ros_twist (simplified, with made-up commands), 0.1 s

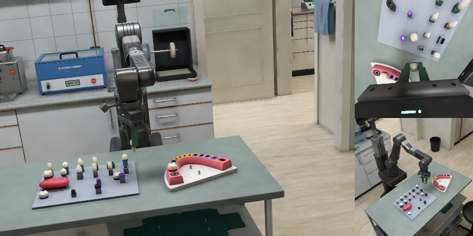R 632 3 1006, 0 0 -100, -89 -45 1, 22. Base. Camera 2191 44 1567, -95 7 -30, 10 99 -8

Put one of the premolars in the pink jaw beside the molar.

twist: {linear: {x: 0.060, y: 0.134, z: 0.014}, angular: {x: -0.01, y: 0.01, z: 1.19}}
gripper: {position: 0.000}
cmd_vel: {linear: {x: 0.000, y: 0.000}, angular: {z: 0.00}}
